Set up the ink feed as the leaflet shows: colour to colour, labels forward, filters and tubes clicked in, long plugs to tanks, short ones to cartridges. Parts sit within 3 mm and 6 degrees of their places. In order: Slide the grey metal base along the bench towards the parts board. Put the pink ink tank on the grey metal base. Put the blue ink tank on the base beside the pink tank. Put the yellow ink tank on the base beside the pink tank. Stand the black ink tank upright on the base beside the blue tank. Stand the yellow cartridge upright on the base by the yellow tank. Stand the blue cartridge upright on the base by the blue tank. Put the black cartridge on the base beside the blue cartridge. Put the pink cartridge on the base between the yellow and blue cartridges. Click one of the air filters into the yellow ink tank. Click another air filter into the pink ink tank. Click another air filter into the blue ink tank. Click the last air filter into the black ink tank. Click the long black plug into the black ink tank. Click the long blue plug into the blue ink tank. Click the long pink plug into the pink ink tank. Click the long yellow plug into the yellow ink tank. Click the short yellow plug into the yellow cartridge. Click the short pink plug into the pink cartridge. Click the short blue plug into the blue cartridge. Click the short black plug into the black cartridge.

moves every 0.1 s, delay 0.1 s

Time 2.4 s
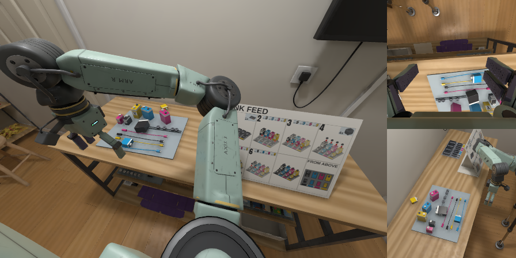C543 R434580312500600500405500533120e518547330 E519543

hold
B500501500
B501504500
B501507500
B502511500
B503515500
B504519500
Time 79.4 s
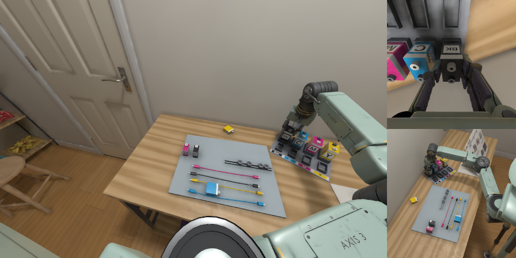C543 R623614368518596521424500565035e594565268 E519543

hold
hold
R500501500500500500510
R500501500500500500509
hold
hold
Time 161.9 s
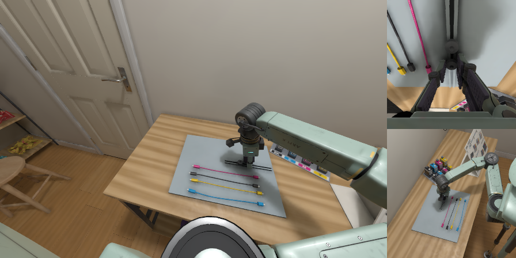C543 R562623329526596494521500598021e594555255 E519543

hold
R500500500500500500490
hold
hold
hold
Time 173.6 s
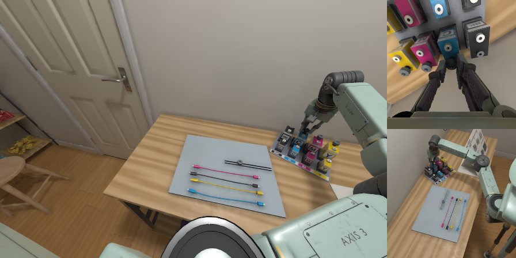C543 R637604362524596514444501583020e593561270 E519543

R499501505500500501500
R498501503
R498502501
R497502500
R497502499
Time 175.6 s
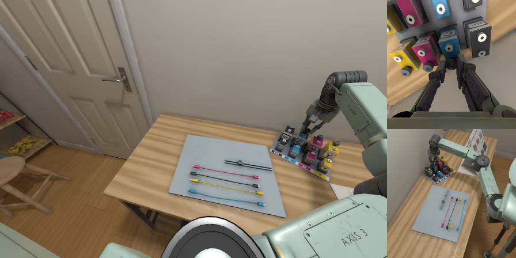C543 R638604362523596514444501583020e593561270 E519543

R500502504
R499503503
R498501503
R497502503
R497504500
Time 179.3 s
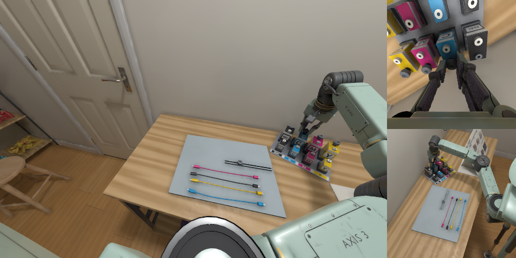C543 R636604361523596514444501583020e593562269 E519543

R504501499
R504501500
R504501501
R503501502
R503502502
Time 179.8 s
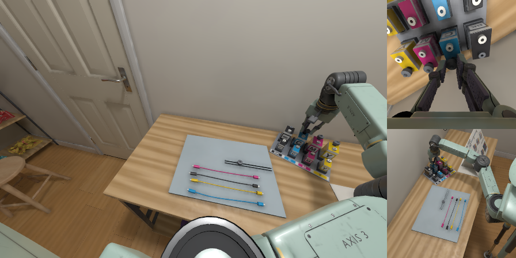C543 R637604361523596514444501583020e593562269 E519543

R503502503
R502502504
R501502504
R500502504
R499502504
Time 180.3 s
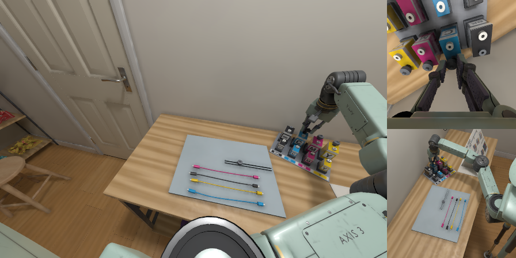C543 R638604362523596514444502583020e593562271 E519543

R498503505
R497503504
R497504503
R497506500
R496508498
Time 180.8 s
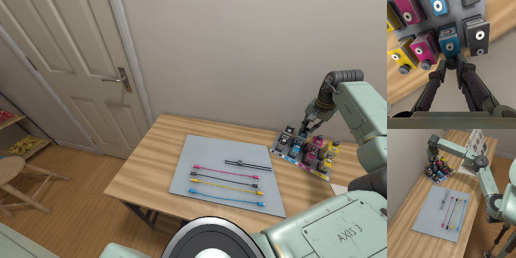C543 R637604363524596514444502583020e593562271 E519543

hold
hold
R499507502
hold
R499506502
R499502503
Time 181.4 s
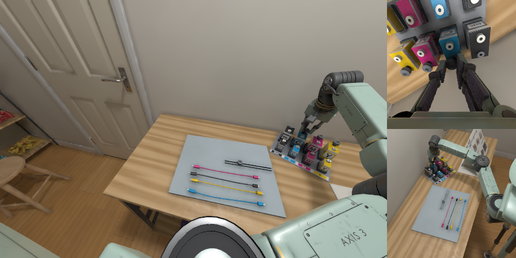C543 R637604362524596514445502583020e593562270 E519543

R499497503
R499493502
R500490500
R500493500
hold
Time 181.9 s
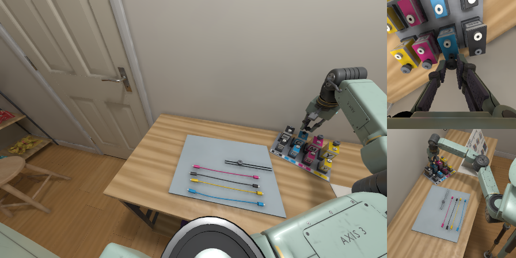C543 R637601362523596514444501583020e592560271 E519543

hold
hold
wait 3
R500500499
hold
hold
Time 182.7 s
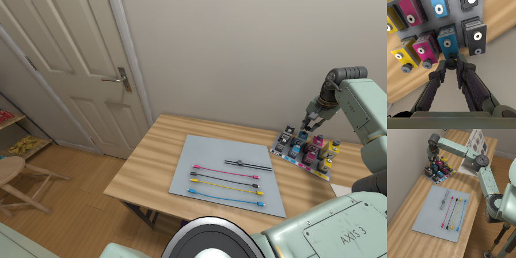C543 R637601362523596514444501583020e592560270 E519543

hold
R500503500
R500506500
R501507500
R500505500
hold
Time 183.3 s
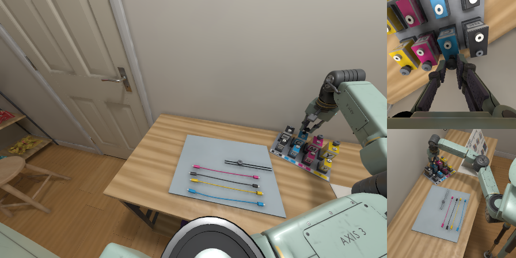C543 R637604362523596514444501583020e593562270 E519543

R500501500
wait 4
R500501501
R500502501
R500503500
R500503500
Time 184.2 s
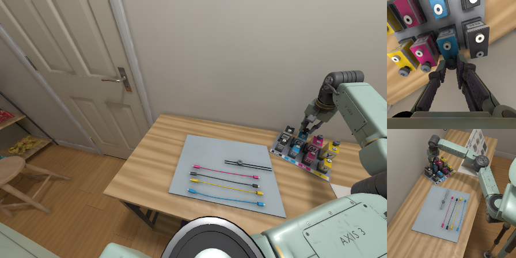C543 R637604362523596514444501583020e593562270 E519543

R500504500
R500503500
hold
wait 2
R500504500
R501508500
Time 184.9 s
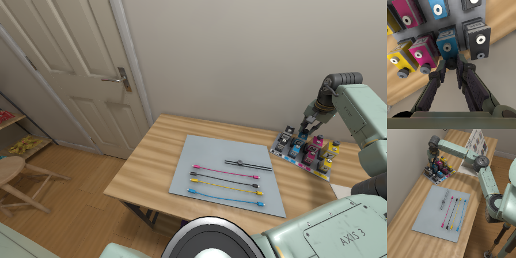C543 R637605362523596514444501583020e593563270 E519543

R501511500
R502513501
R502513501
R501512501
R501507500
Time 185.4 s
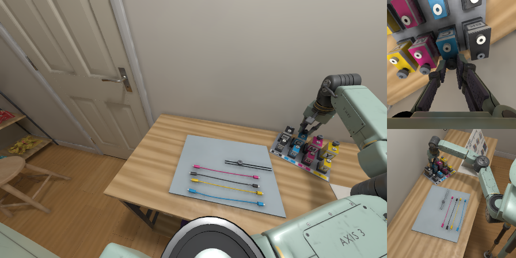C543 R637606363524596515444501583020e594563270 E519543

R500502500
R500499500
R500497500
hold
R500497500
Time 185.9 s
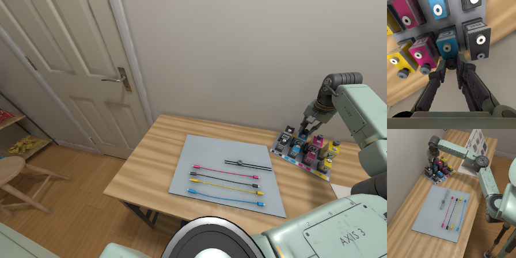C543 R637605362523596514444501583020e593562270 E519543

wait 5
R500499500
hold
hold
R500501500
R500503500500500500511
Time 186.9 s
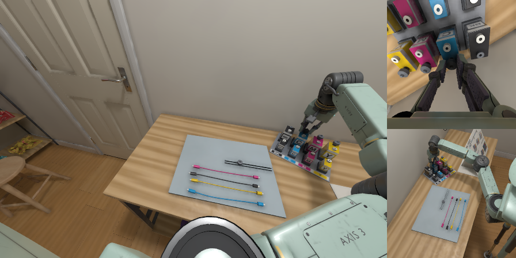C543 R637605362523596514444501583020e593562270 E519543

hold
hold
hold
hold
R500496500
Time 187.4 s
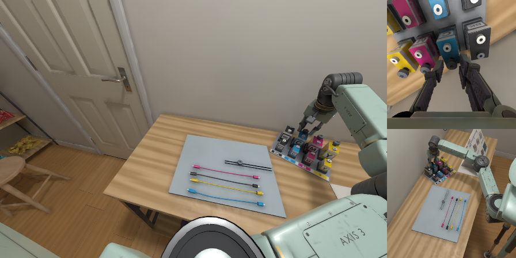C543 R637606362523596514444501583031e593562270 E519543

R500491500
R499486500
R499484500
R500485500
R500489500
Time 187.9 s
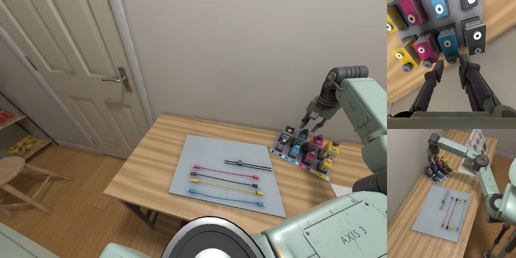C543 R637599362523596514444501583031e592559271 E519543

R500495500
hold
R501500500
hold
R498500499500501500503
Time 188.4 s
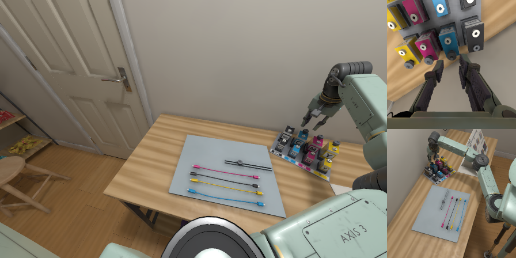C543 R637598362523596514444501583031e592559271 E519543

R486500494500505500503
R472499489500509499503
R459499485500512499500
R451499482500514500500
R447500480500516500500
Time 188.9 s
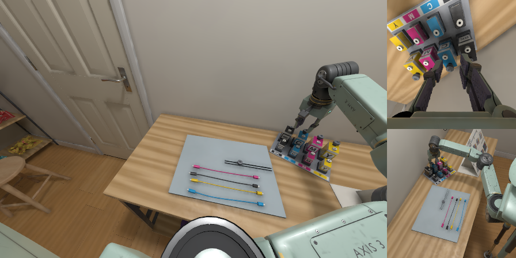C543 R621597356526596510459501591034e593556262 E519543

R447499479500516500500
R447500480500516500500
R446502480500516500500e499494493
R447507480500515500500
R448512481500514501500
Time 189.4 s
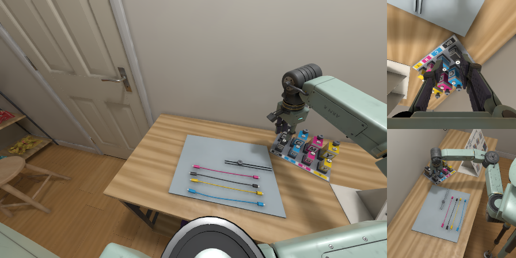C543 R593598346531595504486500599034e593551256 E519543

R450516481500514501500
R450518481500514500500
R449519481499514500500
R451518482499513500500
R455517484500511501500
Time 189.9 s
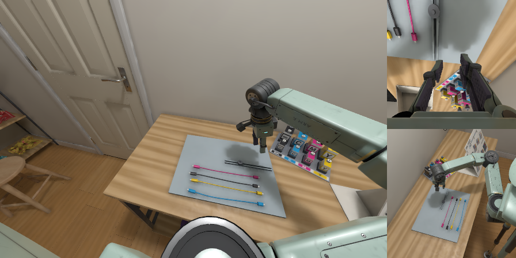C543 R567607336532595497510500599034e591549259 E519543

R461517486500509501500
R470515489500506501500
R477513491500504500500
R487507495
hold
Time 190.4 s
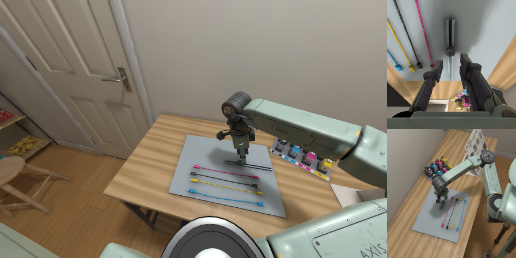C543 R553614331532595494520499598034e590549264 E519543

R499500500499500501500
hold
hold
R500506500
R500512500
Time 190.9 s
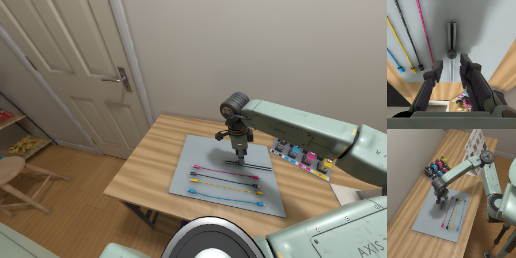C543 R552615331531595493521500598034e590550265 E519543

R500518500
R500519500
R500515500
R500508500
R500503500
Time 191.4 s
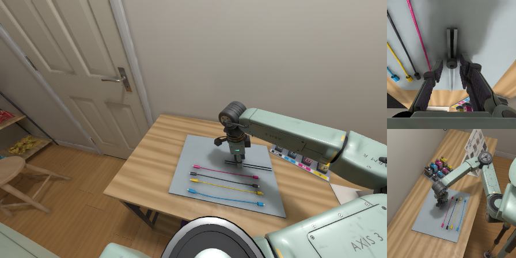C543 R552623331531595493521500598034e591553266 E519543

hold
hold
R500500500500500500479
hold
hold
hold
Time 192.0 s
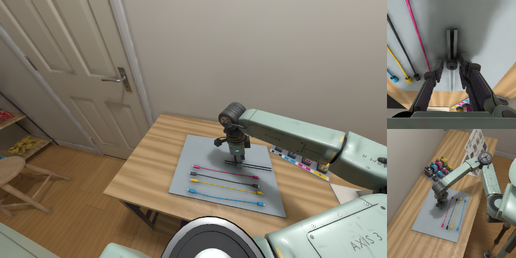C543 R552623331531595493521500598026e591553266 E519543

hold
hold
hold
hold
R500500500500500500490
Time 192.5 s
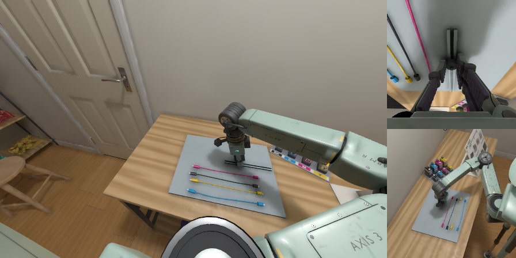C543 R552623331531595493520500598020e591553266 E519543

hold
hold
hold
hold
R501485501
R503471502500499500500
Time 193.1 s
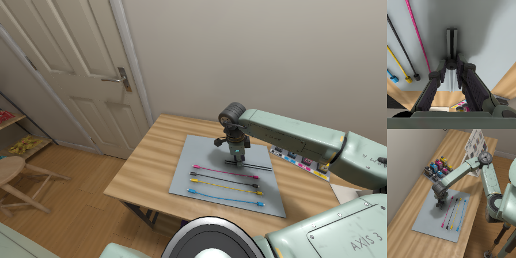C543 R552623331531595493520500598020e591552266 E519543

R510469504500495500500
R517477508500491500500
R526484513500487500500
R533488516500483500500
R536490518500481500500
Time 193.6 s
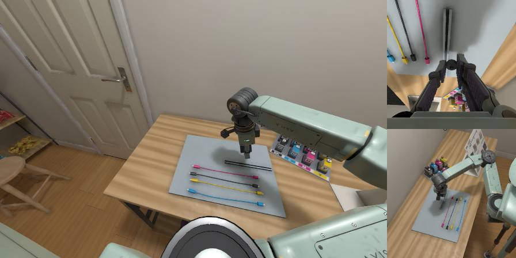C543 R561610335531595498505500600020e592550259 E519543

R536491518500481500500
R535491518501481499500
R536491518501481499500
R537491519500481499500
R537491519500481500500
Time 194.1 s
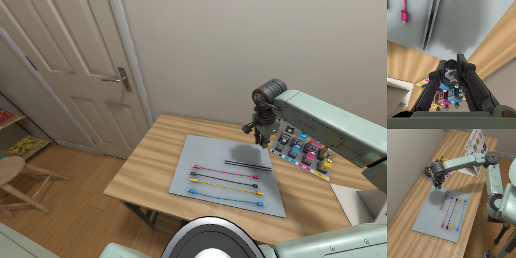C543 R580605344530595509471500596020e593554255 E519543

R536492518501481500500
R538492519501481499500
R540492523501481499500
R543493527501481500500
R545495529501482500500
